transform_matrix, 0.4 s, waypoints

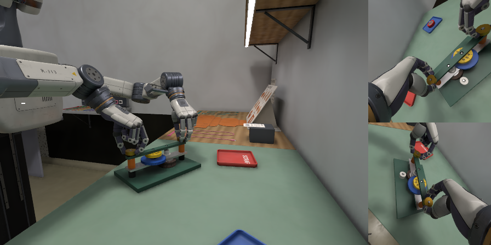R 510 -72 921, 0 -1 -100, 96 28 0, 22, tips 16 28 124, 24 64 126, 6 66 125, -10 41 60, -21 40 54. L 627 88 921, -1 0 -100, -66 75 1, 23, tips 14 -27 124, 25 -65 125, 7 -66 125, -9 -40 59, -21 -40 54. Base. Camera 781 -603 1121, -20 96 -20, 98 20 0
right matrix: -0.284 0.959 -0.001 0.510 0.959 0.284 -0.005 -0.072 -0.005 -0.002 -1.000 0.921; gripper: 0.022; thumb: 0.016 0.028 0.124; index: 0.024 0.064 0.126; middle: 0.006 0.066 0.125; ring: -0.010 0.041 0.060; little: -0.021 0.040 0.054
left matrix: -0.754 -0.657 -0.008 0.627 -0.657 0.754 0.005 0.088 0.002 0.009 -1.000 0.921; gripper: 0.023; thumb: 0.014 -0.027 0.124; index: 0.025 -0.065 0.125; middle: 0.007 -0.066 0.125; ring: -0.009 -0.040 0.059; little: -0.021 -0.040 0.054
base: 0.000 0.000 0.000

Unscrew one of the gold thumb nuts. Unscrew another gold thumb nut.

right matrix: -0.853 0.522 -0.002 0.509 0.522 0.853 -0.003 -0.073 0.000 -0.004 -1.000 0.922; gripper: 0.007; thumb: 0.016 0.046 0.119; index: 0.023 0.054 0.123; middle: 0.006 0.059 0.122; ring: -0.010 0.042 0.057; little: -0.022 0.042 0.051
left matrix: -0.117 -0.993 -0.002 0.628 -0.993 0.117 0.001 0.087 -0.001 0.002 -1.000 0.922; gripper: 0.009; thumb: 0.017 -0.044 0.120; index: 0.023 -0.055 0.123; middle: 0.006 -0.057 0.122; ring: -0.010 -0.041 0.058; little: -0.021 -0.041 0.051
